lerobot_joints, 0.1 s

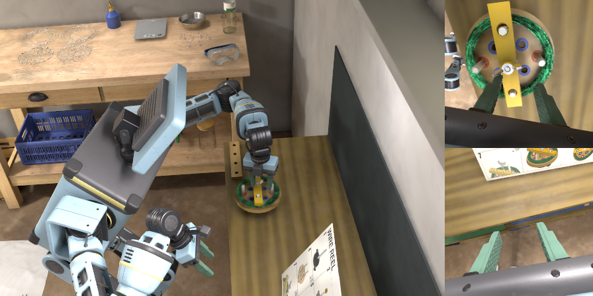R joints 114 59 -47 134 -96 102 54, 454 -246 197, 49 13 -87, 26 -97 0, 54. L joints 136 40 -91 103 -80 94 148, 517 184 115, 1 0 -100, 100 -8 1, 49. Torso joints 304. Camera 802 -1116 1375, -24 74 -63, 96 26 -6
{"right_j1.pos": 113.5, "right_j2.pos": 59.4, "right_j3.pos": -47.2, "right_j4.pos": 134.0, "right_j5.pos": -95.9, "right_j6.pos": 101.6, "right_j7.pos": 53.6, "right_grip.pos": 49, "left_j1.pos": 135.7, "left_j2.pos": 40.0, "left_j3.pos": -91.2, "left_j4.pos": 102.8, "left_j5.pos": -80.3, "left_j6.pos": 94.0, "left_j7.pos": 148.4, "left_grip.pos": 45, "t1.pos": 304.1}

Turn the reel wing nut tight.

{"right_j1.pos": 113.6, "right_j2.pos": 59.3, "right_j3.pos": -47.2, "right_j4.pos": 133.9, "right_j5.pos": -95.8, "right_j6.pos": 101.7, "right_j7.pos": 53.6, "right_grip.pos": 49, "left_j1.pos": 136.7, "left_j2.pos": 44.6, "left_j3.pos": -92.2, "left_j4.pos": 104.8, "left_j5.pos": -79.8, "left_j6.pos": 93.9, "left_j7.pos": 154.8, "left_grip.pos": 45, "t1.pos": 303.7}
